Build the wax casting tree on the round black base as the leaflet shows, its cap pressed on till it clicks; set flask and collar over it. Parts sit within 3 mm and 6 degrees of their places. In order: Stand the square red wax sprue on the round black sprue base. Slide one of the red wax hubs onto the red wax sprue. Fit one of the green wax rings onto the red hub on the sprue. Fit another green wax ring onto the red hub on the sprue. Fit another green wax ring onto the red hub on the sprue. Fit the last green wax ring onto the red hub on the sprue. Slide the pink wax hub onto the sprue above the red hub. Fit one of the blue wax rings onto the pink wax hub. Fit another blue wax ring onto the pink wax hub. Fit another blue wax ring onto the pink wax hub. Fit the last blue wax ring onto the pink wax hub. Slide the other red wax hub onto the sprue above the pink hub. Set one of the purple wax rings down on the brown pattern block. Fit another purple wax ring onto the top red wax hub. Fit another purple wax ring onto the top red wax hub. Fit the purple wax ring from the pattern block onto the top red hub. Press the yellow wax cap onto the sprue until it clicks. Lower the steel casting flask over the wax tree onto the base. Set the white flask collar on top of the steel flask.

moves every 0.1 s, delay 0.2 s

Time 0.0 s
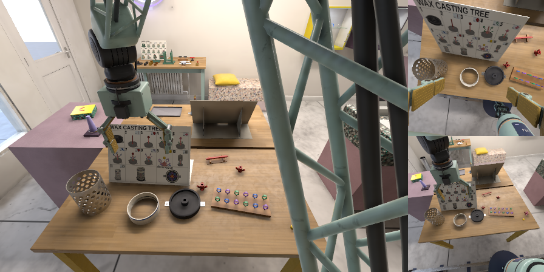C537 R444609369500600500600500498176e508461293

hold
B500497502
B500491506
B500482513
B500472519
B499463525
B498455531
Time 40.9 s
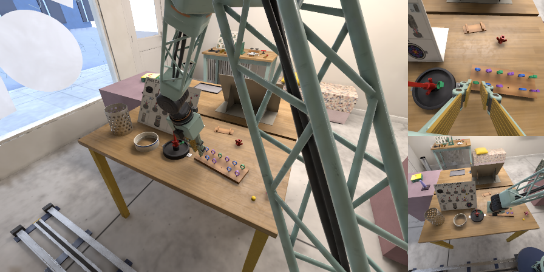C537 R493645414523593530579500438027e509476323

R504513503
R503509503
R502506502
R501503501
hold
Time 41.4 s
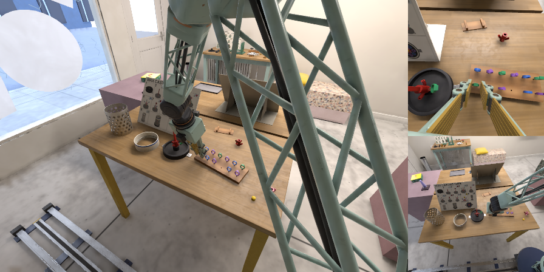C537 R495652416523593529579500438027e508479327

hold
R500499500500500500473
hold
hold
hold
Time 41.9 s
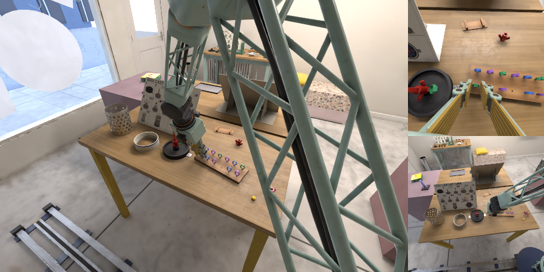C537 R495652417523593530579500438027e508480328

hold
hold
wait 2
R500493500
R500486500
R500479500
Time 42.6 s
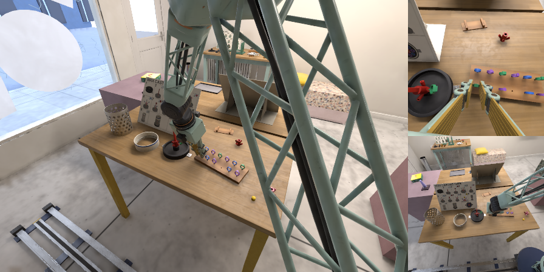C537 R495652417523593530579500438021e508480328

R499476502499500500500
R497476507495499502500
R493478514491498505500
R489485521487497507500
R484490527486496509500
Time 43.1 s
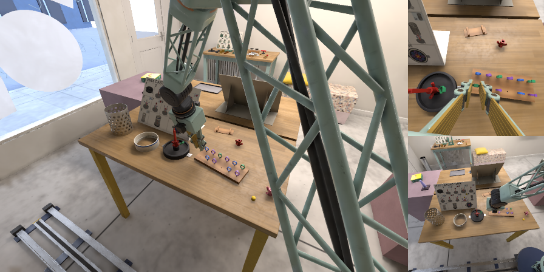C537 R494640419521594526580499439021e511475323

R481494532484495511500
R480496535482494513500
R479497536481494514500
R479498534482494513500
R481499531484495512500
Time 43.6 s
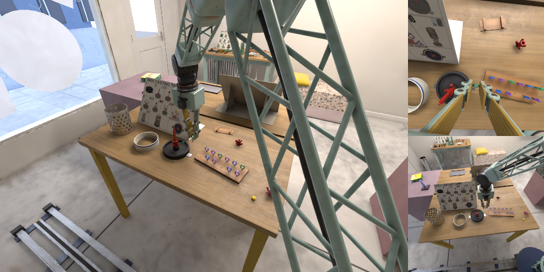C537 R485635434504600498585496447021e515485338

R481500529486496511500
R481502526487496510500
R480504521489497509500
R482510509492498507500
R486515498
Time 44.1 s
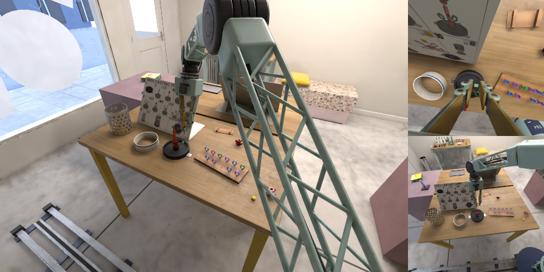C537 R475633449488595471590498456021e516512364

R491514493499500502500
R496510493
R498506495
R498503496
R499502498
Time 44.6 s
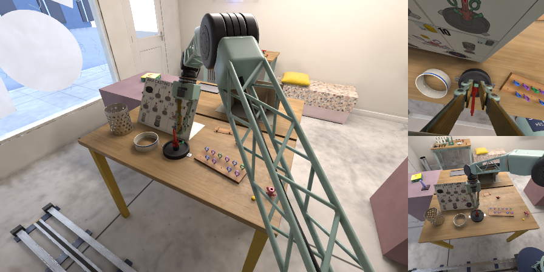C537 R469639448484592465590500457021e514522371

hold
hold
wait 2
R500501499500502501500
R500502497500504501500
R500503496
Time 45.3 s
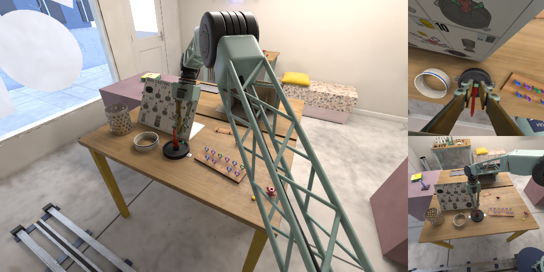C537 R469640447484592465590500457021e514522370

R500503497
R499502498
R499502498
R499503498
R499503498
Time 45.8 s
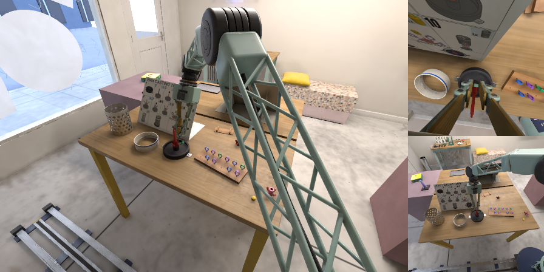C537 R469641446482592466589501454021e515520369

hold
hold
hold
hold
R499502498
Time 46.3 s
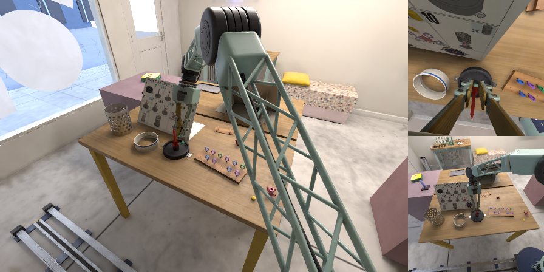C537 R468642445482592466589501454021e514520369

R498504497
R498504497
R499502498500500500510
R499501498500500500506
hold
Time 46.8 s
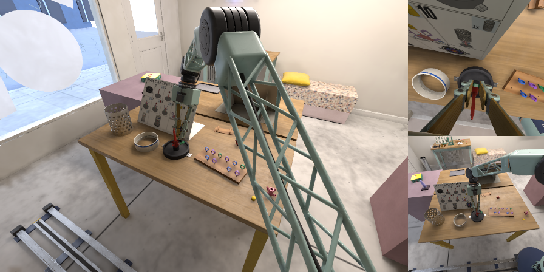C537 R468644444482592466589500454021e514519369

hold
R501499501
R503493505
R505486508
R510481507501501499500
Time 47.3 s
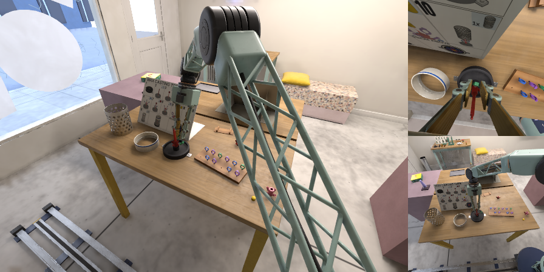C537 R468644444482592466589500454027e514519369

R516481503504501497500
R523487491507502495500
R528494480510503494500
R532498473513503492500
R533499471514503490500
